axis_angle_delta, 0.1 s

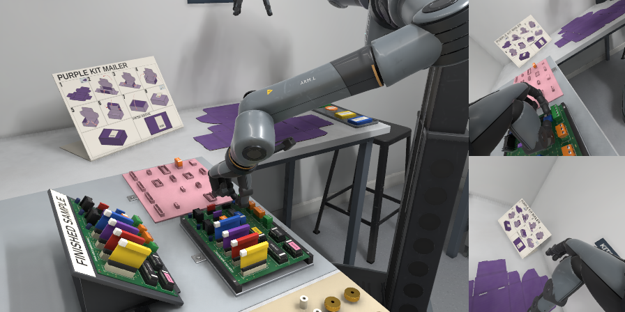R 508 -196 1239, 0 0 -100, 100 0 0, 96, tips 17 -13 122, 29 106 123, 6 107 125, -18 107 121. L 373 486 887, -6 -5 -100, -80 60 2, 4, tips 17 -31 107, 25 -59 109, 6 -44 67, -13 -40 60. Base. Camera 159 1225 1342, 26 -88 -41, -96 -28 0

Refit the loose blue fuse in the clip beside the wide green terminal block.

right position: 0.0 0.0 0.0
left position: 0.0 0.0 0.9; gripper: 0.0; thumb: 0.1 -0.3 -0.1; index: 0.0 0.5 -0.2; middle: 0.0 0.0 -0.1; ring: 0.0 -0.1 -0.1
base: 0.0 0.0 0.0
